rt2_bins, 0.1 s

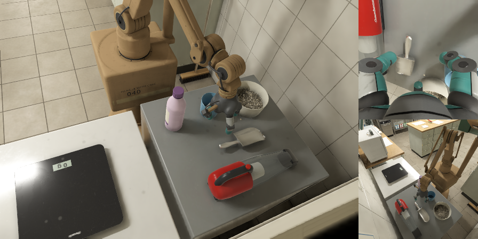R 584 180 126, 25 6 -97, -94 26 -22, 90, tips 0 -56 120, 47 27 120, -47 27 120. Camera 949 -234 858, -47 29 -83, 38 92 10

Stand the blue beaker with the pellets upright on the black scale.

0 119 130 131 131 126 114 41 128 125 128 130 129 128 126 129 128
